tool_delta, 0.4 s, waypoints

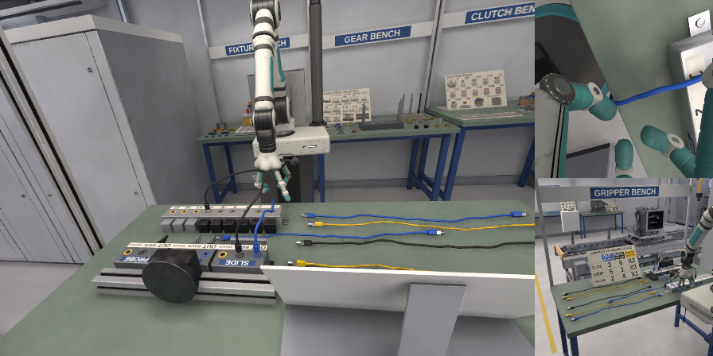R -26 402 798, 0 100 0, -99 0 -12, 33, tips 0 -24 133, 112 -36 130, 14 20 133, -14 20 133, -110 -36 132. Base. Camera 473, -4 41 91, 99 11 0

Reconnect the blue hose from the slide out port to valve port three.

R504502524500505503496t500502499i501500499m499498499r501498499l497499497 B500500500
